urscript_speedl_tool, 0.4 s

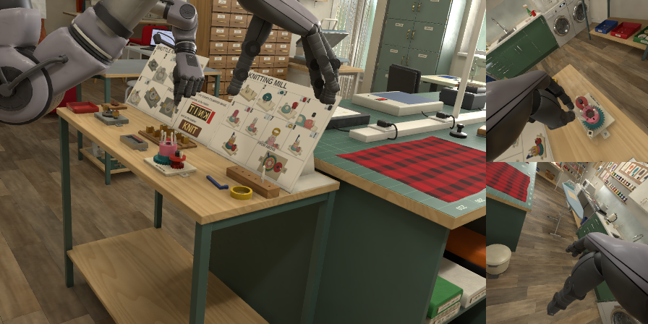R 58 107 596, 1 100 0, 99 -1 11, 96, tips 15 -12 123, 26 105 124, 5 106 125, -16 106 122, -40 102 103. L -163 300 1333, -18 98 3, -48 -11 87, 0, tips 15 -36 124, 21 -53 125, 5 -43 71, -11 -40 63, -27 -38 57. Base. Camera 496, 3 33 94, 100 -9 0

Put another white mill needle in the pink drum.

speedl(in_tool([0.000, 0.000, 0.000, 0.00, 0.00, 0.00]), a=5) # right
rq_move(0) # right
set_thumb([0.000, 0.000, 0.000]) # right
set_index([0.000, 0.000, 0.000]) # right
set_middle([0.000, 0.000, 0.000]) # right
set_ring([0.000, 0.000, 0.000]) # right
set_little([0.000, 0.000, 0.000]) # right
speedl(in_tool([0.023, -0.001, 0.009, 0.42, -0.32, 1.17]), a=5) # left
rq_move(255) # left
set_thumb([-0.004, -0.002, -0.001]) # left
set_index([0.000, 0.000, 0.000]) # left
set_middle([0.000, 0.000, -0.004]) # left
set_ring([0.000, -0.002, -0.004]) # left
set_little([-0.001, 0.000, -0.002]) # left
set_base([0.000, 0.000, 0.000])
